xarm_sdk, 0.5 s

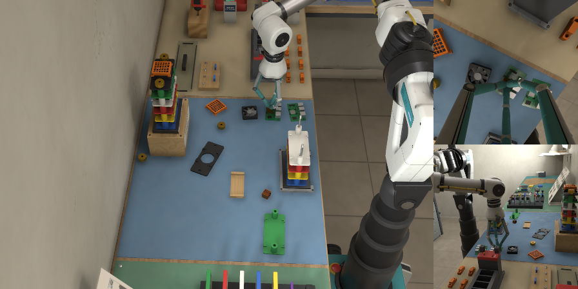R 342 -387 33, 0 0 -100, -100 8 0, 0, tips 0 -4 200, 5 4 199, -5 4 199. Base. Camera 435 868 1283, 5 -65 -76, -100 -4 -2
arm.set_servo_cartesian([342.0, -386.6, 33.1, -179.7, 0.0, -94.6])
arm.set_gripper_position(0)
arm.move_thumb(0.0, -3.5, 199.5)
arm.move_index(5.4, 4.1, 199.2)
arm.move_middle(-4.8, 4.2, 199.4)
base.move(0.0, 0.0, 0.0)

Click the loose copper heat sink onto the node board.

arm.set_servo_cartesian([340.0, -386.7, 13.2, -180.1, 0.1, -94.5])
arm.set_gripper_position(105)
arm.move_thumb(0.0, 14.4, 192.5)
arm.move_index(-16.6, -8.9, 189.2)
arm.move_middle(16.2, -9.8, 189.4)
base.move(-0.2, 0.1, 0.0)
